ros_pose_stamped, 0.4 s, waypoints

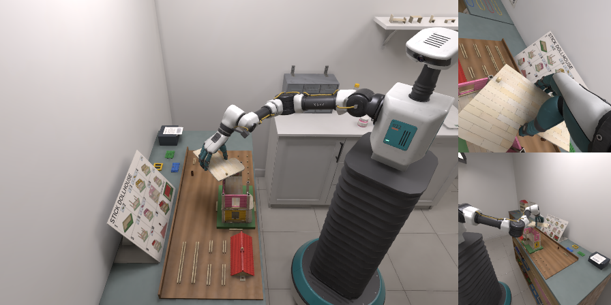R 467 -575 285, 1 0 -100, 97 -25 1, 91, tips 15 -6 124, 21 100 126, 4 100 126, -12 99 122, -28 96 106. Base. Camera 1149 86 1119, -59 -50 -63, -65 76 0
pose: {position: {x: 0.4669, y: -0.5752, z: 0.2848}, orientation: {x: 0.790, y: 0.613, z: 0.004, w: 0.006}}
gripper: {position: 0.0907}
thumb: {thumb_x: 0.0150, thumb_y: -0.0061, thumb_z: 0.1244}
index: {index_x: 0.0213, index_y: 0.0996, index_z: 0.1256}
middle: {middle_x: 0.0040, middle_y: 0.0997, middle_z: 0.1255}
ring: {ring_x: -0.0125, ring_y: 0.0991, ring_z: 0.1216}
little: {little_x: -0.0277, little_y: 0.0965, little_z: 0.1063}
base: {forward: 0.0000, left: 0.0000, turn_left: 0.000}

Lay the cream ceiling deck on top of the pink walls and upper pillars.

pose: {position: {x: 0.4517, y: -0.5291, z: 0.2646}, orientation: {x: 0.893, y: 0.450, z: 0.006, w: 0.003}}
gripper: {position: 0.0762}
thumb: {thumb_x: 0.0150, thumb_y: 0.0145, thumb_z: 0.1266}
index: {index_x: 0.0209, index_y: 0.0861, index_z: 0.1277}
middle: {middle_x: 0.0042, middle_y: 0.0959, middle_z: 0.1257}
ring: {ring_x: -0.0124, ring_y: 0.0956, ring_z: 0.1222}
little: {little_x: -0.0277, little_y: 0.0967, little_z: 0.1068}
